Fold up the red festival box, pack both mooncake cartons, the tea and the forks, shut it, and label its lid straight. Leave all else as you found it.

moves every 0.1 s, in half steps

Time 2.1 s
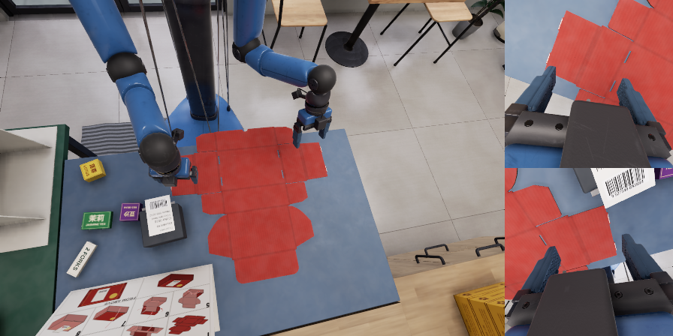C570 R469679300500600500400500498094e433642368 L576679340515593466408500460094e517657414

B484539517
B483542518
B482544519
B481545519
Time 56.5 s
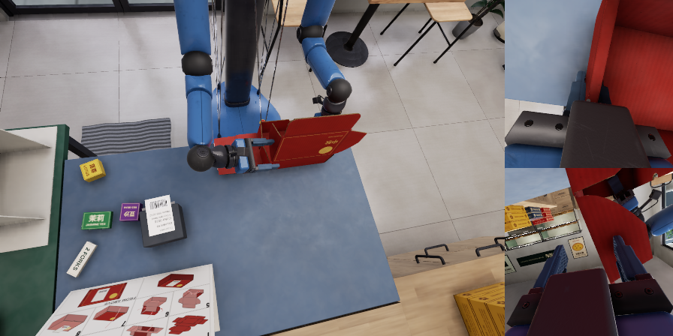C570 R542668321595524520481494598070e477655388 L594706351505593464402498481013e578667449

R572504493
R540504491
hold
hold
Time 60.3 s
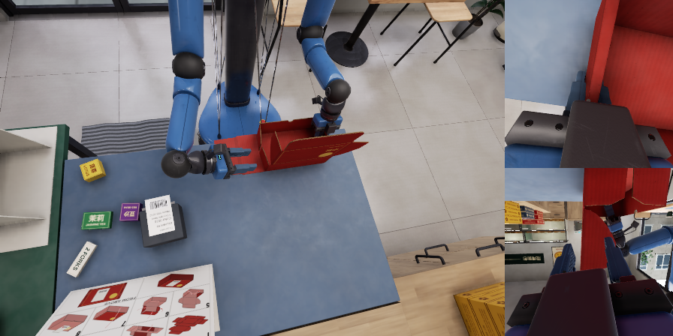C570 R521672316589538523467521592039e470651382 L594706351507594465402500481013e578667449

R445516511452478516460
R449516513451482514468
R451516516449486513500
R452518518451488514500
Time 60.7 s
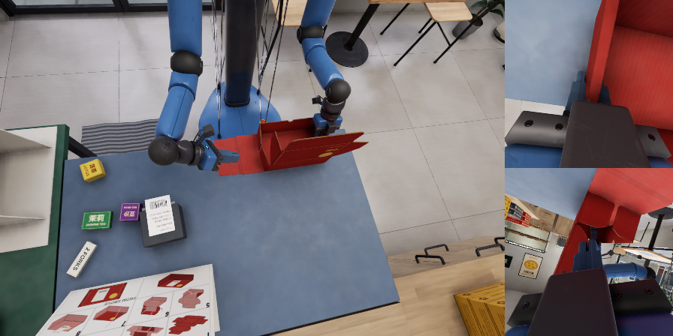C570 R509675319582555516453548574000e468654387 L594706351506594465402500481013e578667449

R452516518451486516500
R452516518451484516500
R452516516452482516500
R450518518454480518500 L500502500497500504500
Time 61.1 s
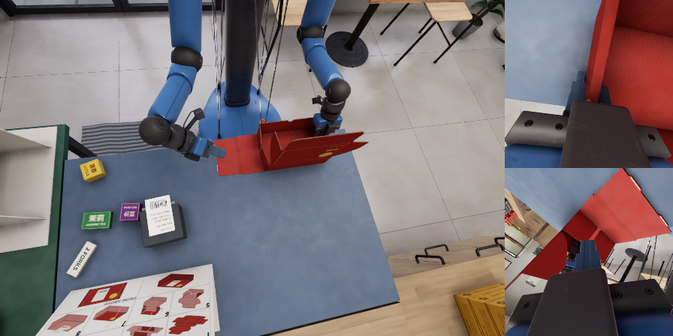C570 R500678322574567504441564549000e466659397 L594706351506594465402500481013e578667449

R452520518454476518500 L500502500496500509500
R456528521458472519500 L502502500496500511500
R462536520462468520500 L502502500498500514500
R475546514462468520500 L502502500498500514500
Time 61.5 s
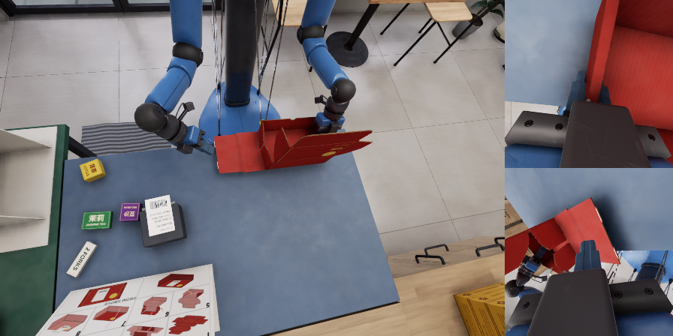C570 R489686327563577494423564509000e466662405 L594706351498593464402490481013e578667449

R490556508460472517500 L500500498496500511500
R507566505465480512500
R519566505474488508500
R532522506483498503500 L500502500499500496500
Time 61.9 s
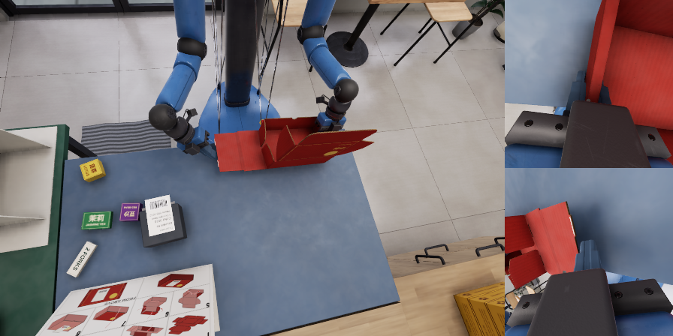C570 R491699328559579484419557485000e468665415 L594706351495593463403487481013e578667449

R544468506488504498510 L498502500502500490500
R554438508487510494507 L496502499502500486500
R563432509485512491525 L492502497500502488500
R565434510485512495500 L494502499500502490500
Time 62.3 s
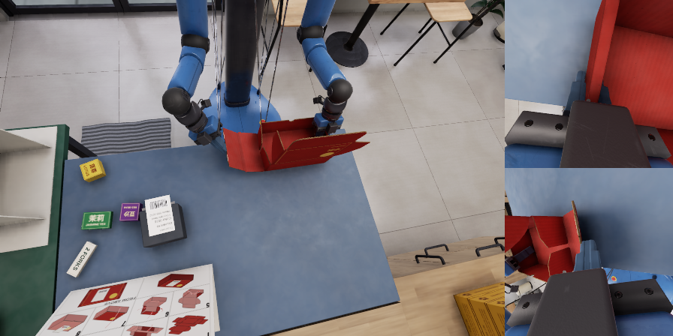C570 R503686330559575471420557484002e470666422 L594706351505594465402499481013e578667448

R567440510486510500540
R571450513487508504534
R577460514489506506540
R583472515493504507540 L498502498498500500500
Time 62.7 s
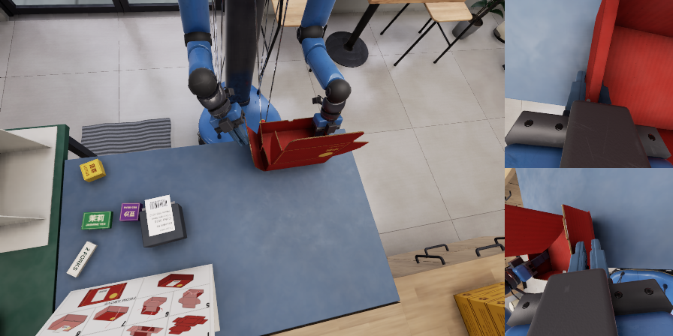C570 R519676333554574461416553484014e472666427 L594706351506594465402500481013e578667449

R578486516496502509540
R553506522498498514540
R526520525500496520540
R518528524503496527539
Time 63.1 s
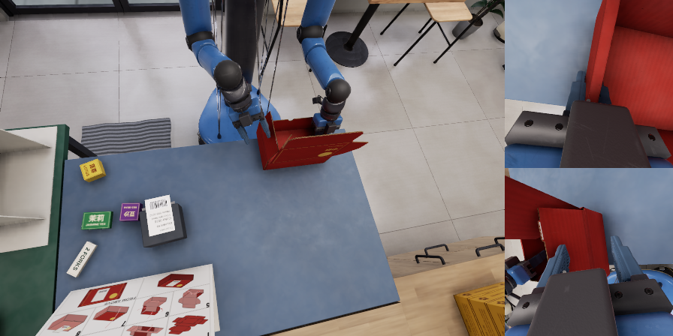C570 R528677337545580460411541483071e474666426 L594706351506593465401500483013e578666449

R525532519505496531530
R529532517506496534500 L500502498
R529532517506496536500
R521536518504496535500
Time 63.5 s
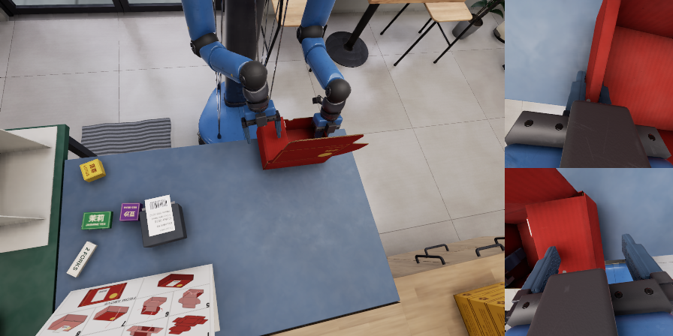C570 R534684341524590462403518482094e478666422 L594706351506593465402500483013e578667449

R517540517504496533500
R514544513505498527500
R511544506504498521500
R506528501
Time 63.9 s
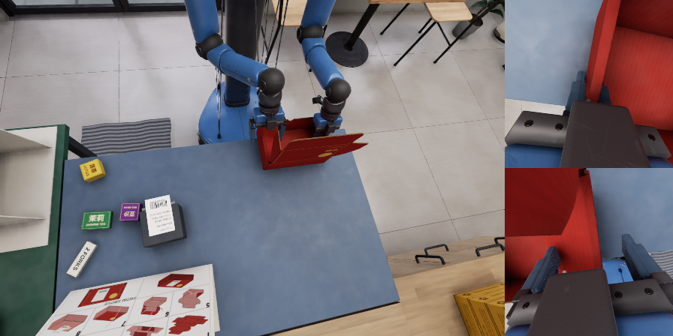C570 R537692343507593465402501481094e483665420 L594706351506594465402500482013e578667449

R502510500
hold
hold
R500516500500500502480
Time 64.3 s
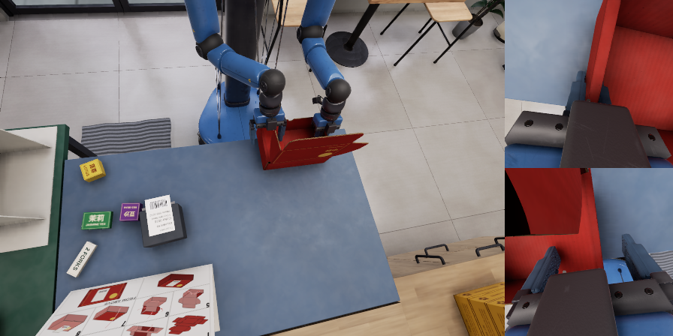C570 R537693343507593465402501481094e483665420 L594706351506594465402500482013e578667449

R502532498500500502460
R500536498
R494534499500500500460
R484526497
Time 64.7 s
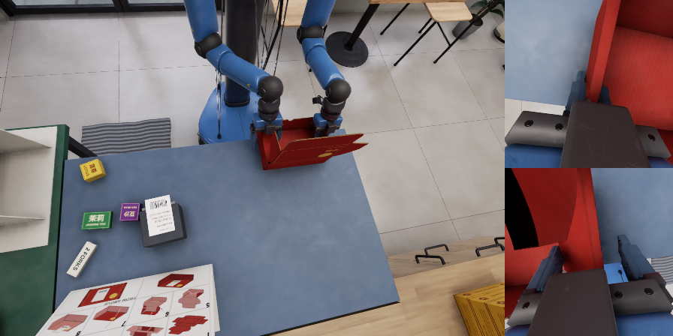C570 R537701343507593465402500481076e482665421 L594706351506594465402500482013e578667449

R479516492500500502460
R485506483499500506460
R494500475498500510460
R500500480499500508470
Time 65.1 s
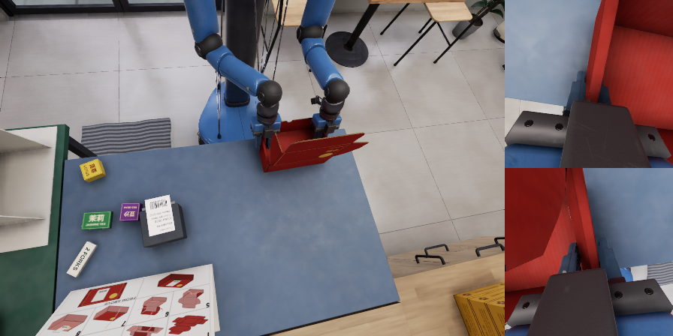C570 R536701340505593465402498480027e482665420 L593706350507593465402500479013e578667449

R494502489
hold
hold
hold
R498518498
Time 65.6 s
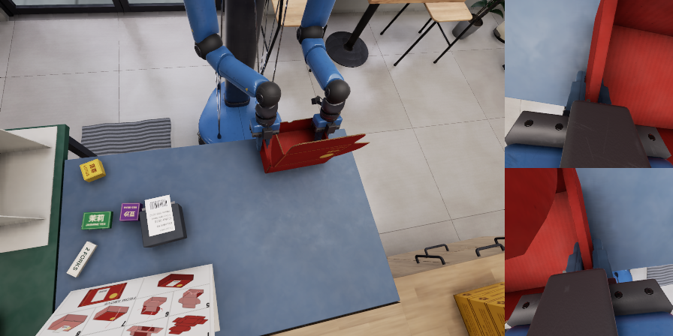C570 R535702339505593465402498480015e482665420 L594706350507594466402500479013e578666448

R498534498
R498550498499502504500
R498558500
R500542500499504504500
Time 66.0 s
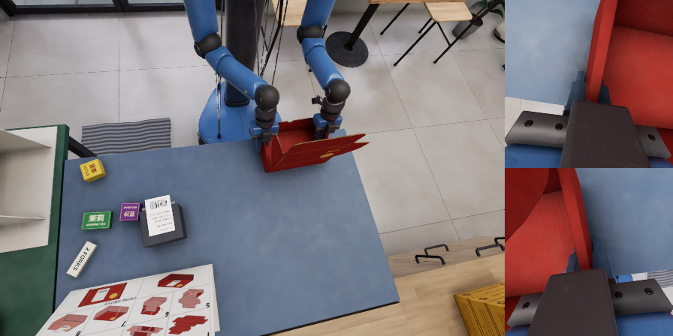C570 R535706339506593464402498479015e482665420 L594706351507594466402500479013e578666448

R500534500
hold
hold
L503502496500500500500
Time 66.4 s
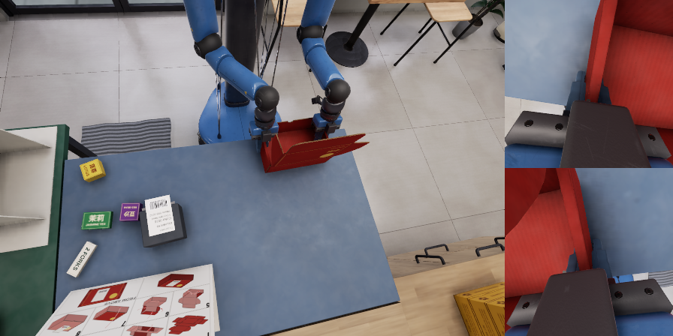C570 R535706339506594465402499480014e482665420 L594706351507594466402500479013e578666448

hold
hold
hold
R501516492498502500500 L501502496500500500521
R504504489498500498490
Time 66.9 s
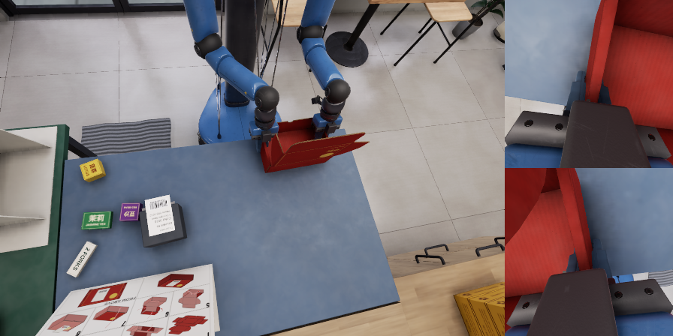C570 R535706339506594466402499480014e482665420 L594706351507594466402500479013e578667448

R506502489496498497500
R503502492 L500502498500502500500
hold
hold
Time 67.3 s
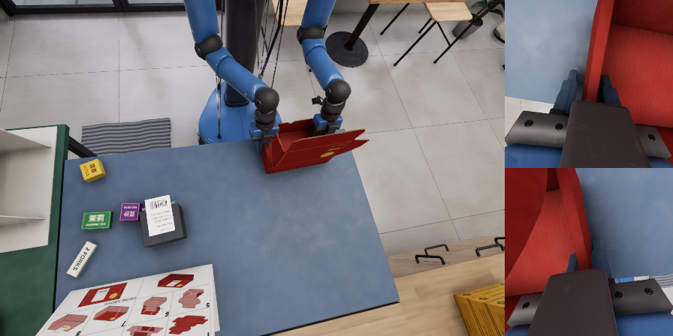C570 R536706338508594466402500478013e482665419 L594706351507594466402500479034e578667448

hold
L500498502498502500500
R501502496498502500500 L497460516498504500500
L493422529500502502500
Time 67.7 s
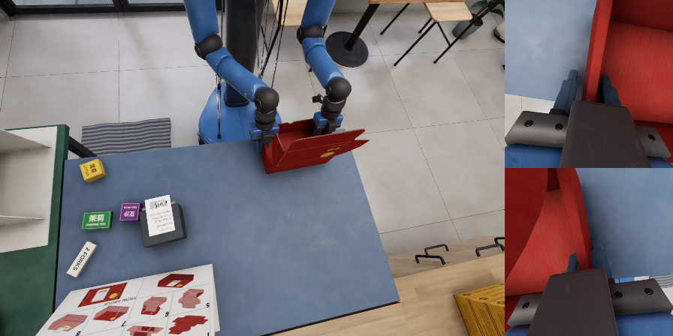C570 R536706338508594466402500479013e482665419 L594702352507594466402500481034e578667449

L491416529508492512500
R496502499 L495432517516480523500
R480500498 L499446496514472533500
R462500497 L502456478509466538500
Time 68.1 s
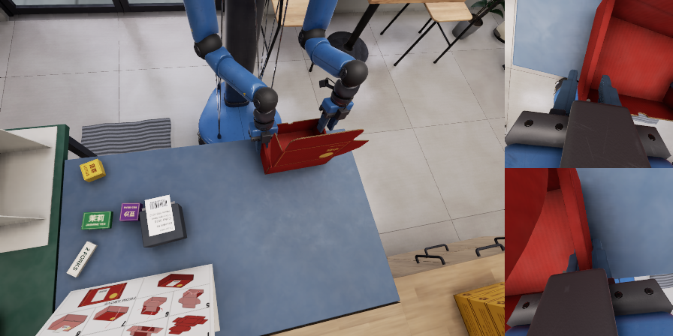C570 R534706338508594466402500479013e481665420 L592687356496596473406487468034e579666442

R454500498498502500500 L501462470503464541500
R451498499 L502464466499464542510
R449500501 L502466466501464543500
R451500501500502500500 L502468466504464543521
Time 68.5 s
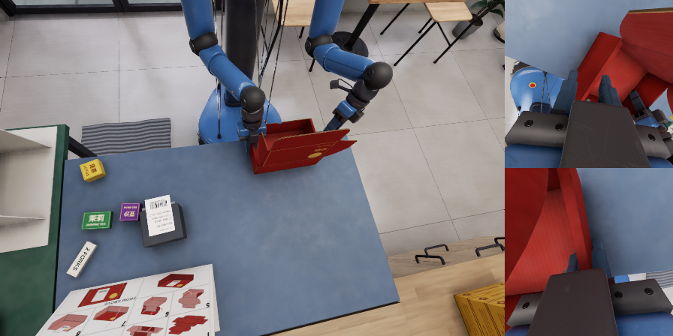C570 R523706337508593465402500480013e477666424 L593679349474592470427461444034e585664432

R451500499 L502470466506466544500
R452500497 L504472466508468544527
R451502499 L504478466514472545500
R455502500498502500500 L502482468521474544505
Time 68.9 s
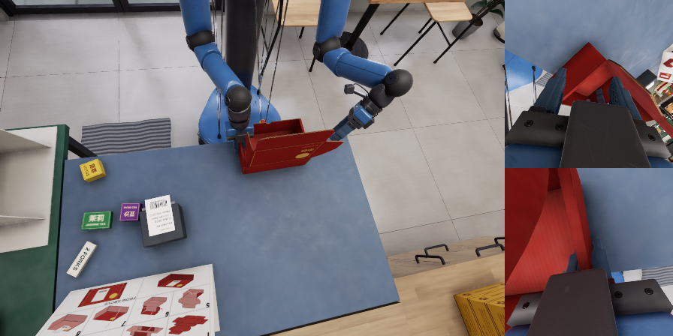C570 R513706337507594466402500481013e474667428 L594673341452581467459446426065e591661425

R471502501 L500488465525476543500
L500492465529480544500
L502496464531482542500
L502498464533486540500
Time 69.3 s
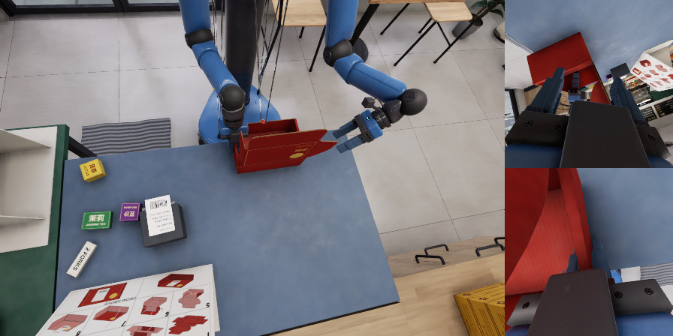C570 R509706337507593465402500482013e473667429 L594671333431568474490456411070e598655415

L500498464535488541500
L502498464536490539500
L502498466536494537500
L502498468534498535500
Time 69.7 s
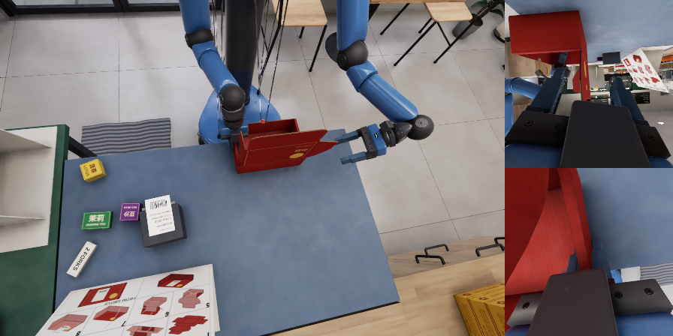C570 R509706337507593465402500482013e473667429 L594671325414550486506482402070e605646404

L502498468531494534500
L500498464529488534500
L487498461523486531500
L458498462517486521500
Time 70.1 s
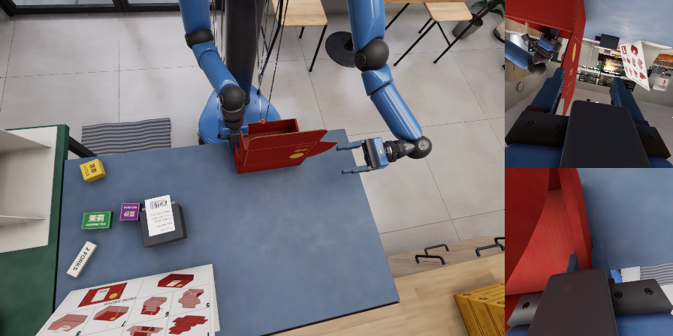C570 R509706337507593465402500481013e473667429 L594670317405529488514505401070e612632392

L444500482512490512500
L458498519505494505500
L475494548
L467494557
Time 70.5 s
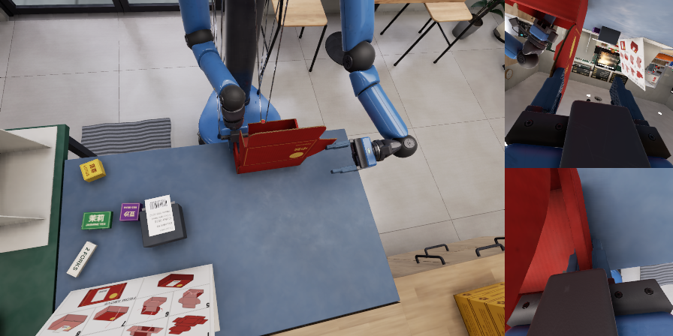C570 R509706337507593465402500481013e473667429 L584669320404524484519511402070e605643399

L446494551
L426496542
L414496527500502502480
L416498501
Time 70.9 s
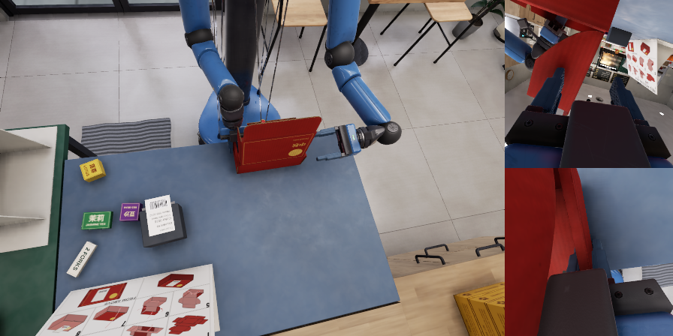C570 R509706337509593465402502481013e472667430 L570668328404524485519511402070e595654411

L426500473500500500460
L447504466500500500460
L477504482500500500460
L497502495500498500471
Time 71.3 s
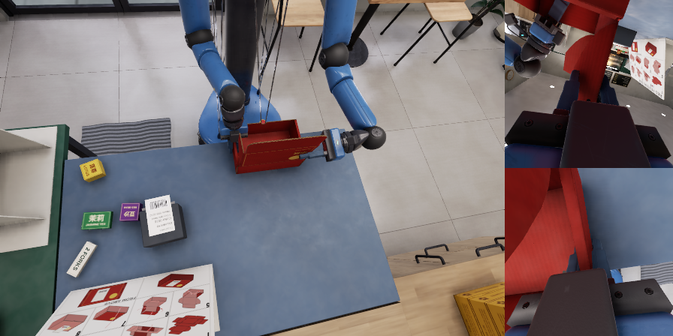C570 R509706337506594466402500482013e473667429 L559668324404524485518511402022e591653409

hold
hold
hold
hold
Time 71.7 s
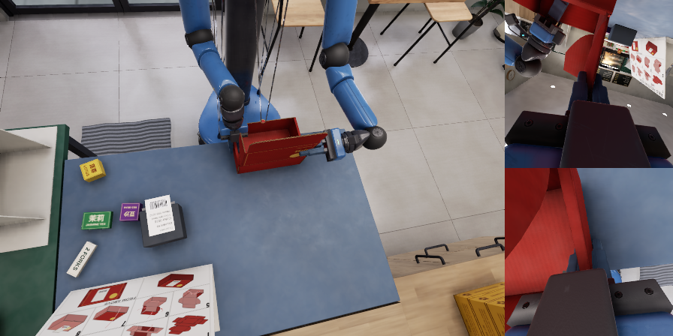C570 R509706337508594466402501480013e473667429 L560668324404524486517510402009e592653408

L496502497502498500497
hold
hold
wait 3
L498502500502496498517
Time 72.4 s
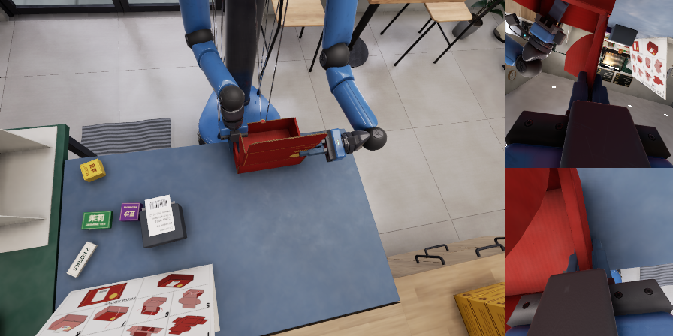C570 R509706337508594466402501480013e473667429 L560668324404524486516510402009e592652408

hold
hold
L498500498500496500500
L500500498500498500530
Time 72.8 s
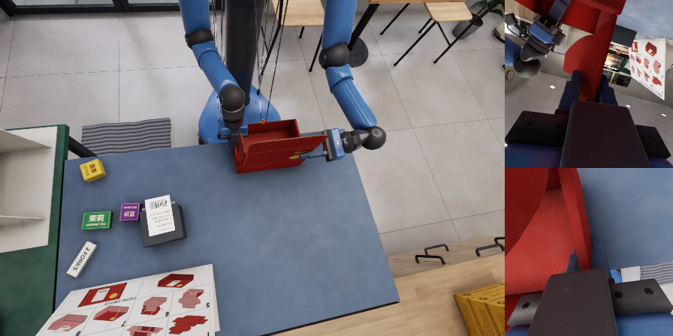C570 R509706337506594465402500482013e473667429 L559668324404524485518511402026e591653409

L518500503
L547500508
L567500512
L571498513
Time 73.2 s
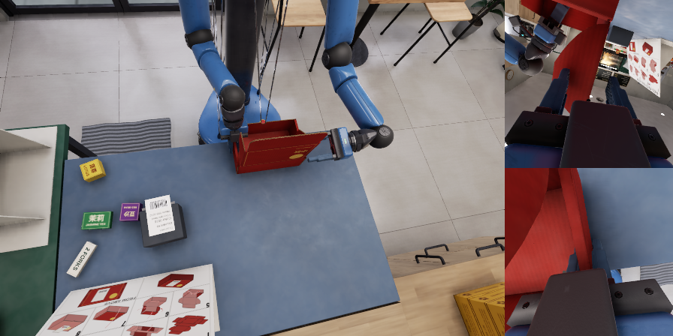C570 R509706337507594465402500482013e473667429 L568668325404524485518511402056e595652409

L551498509
R502504500 L522500504
hold
hold
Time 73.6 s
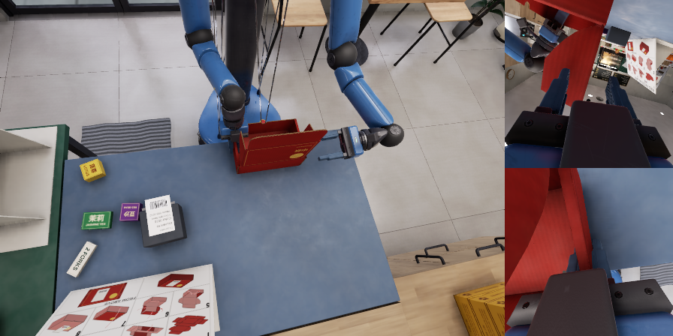C570 R509706337507593465402500481013e473667429 L575668327404524485518511402056e598651408

hold
hold
L511502530
L522502561
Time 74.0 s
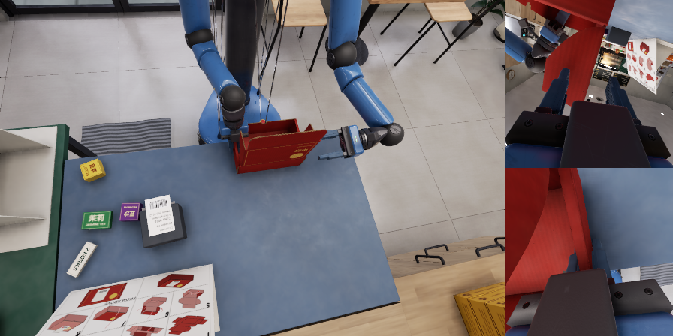C570 R509706337507594465402500482013e473667429 L575668329404524485518511402056e598653410

L526504572500498500500
R498504498 L523502567498496500500
R481502482 L513500541
R461500467 L504500513
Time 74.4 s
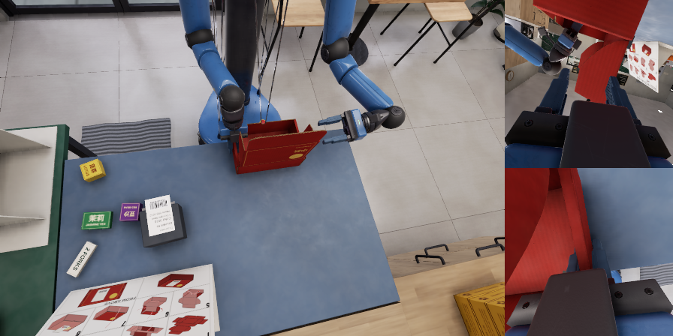C570 R507706336507593465402500481013e473667429 L580669343405525482521510403056e596658422

R453500457
R453500455
R452500459
R452500459
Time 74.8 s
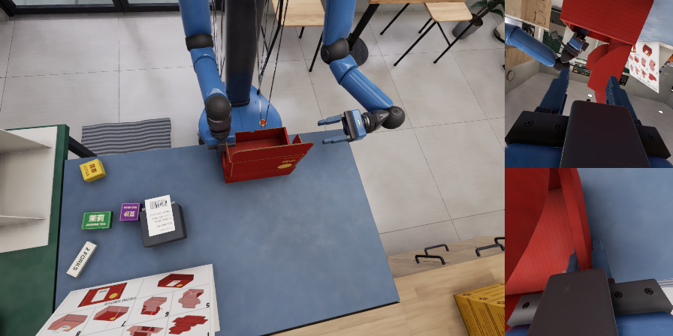C570 R497706327507594465402500482013e474666423 L580669342405524483520510403056e596658421

R454500461
R454500459
R452502459
R452502459
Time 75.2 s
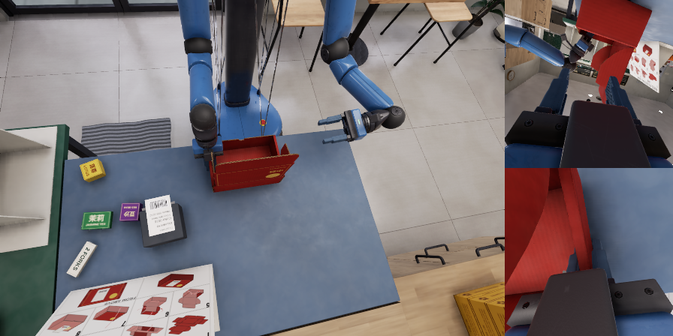C570 R487706318507594465402500482013e473665416 L580669342405524483520510403056e596658421

R454504459
R458506462498500500521
R472506477
R490506490
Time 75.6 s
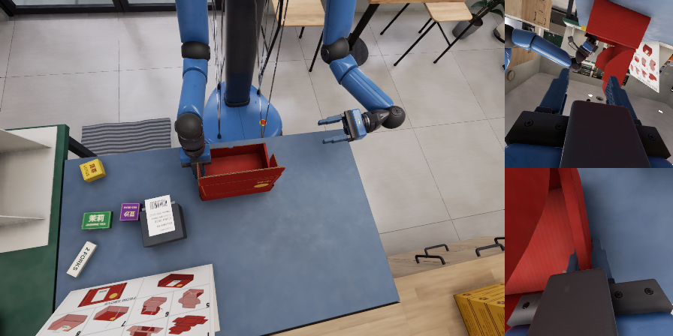C570 R478706311507594466402500482013e472664410 L580669342405524483520510403056e596658421

hold
hold
hold
hold
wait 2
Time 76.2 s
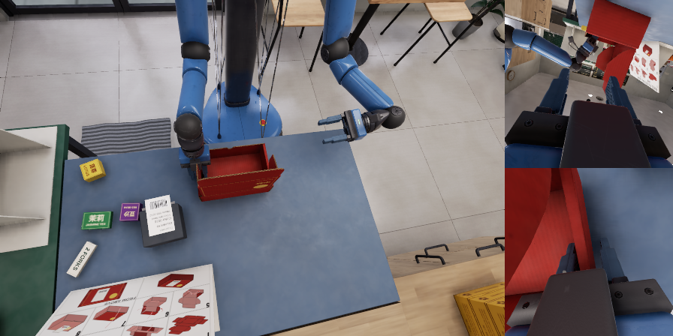C570 R478706310507593465402500482034e472664409 L580669342405524483520510403056e596658421

hold
R498474514
R495438526
R497418526498502500500
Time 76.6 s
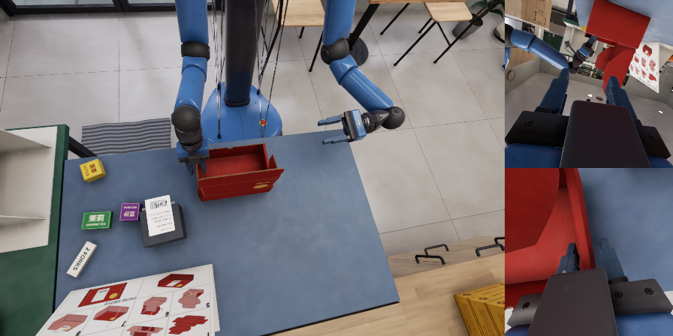C570 R477697313507593465402500482034e472664411 L580669342405524483520510403056e596658421

R495416526500506500500
R485422530498514500500
R472432534498520500500
R452454540498516500500
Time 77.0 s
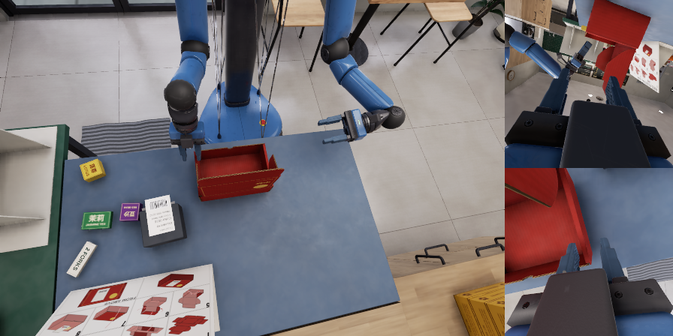C570 R473682320503593463400500492034e471664412 L580669342405524483520510403056e596658421

R442476542500510500500
R460492529
hold
R500500502
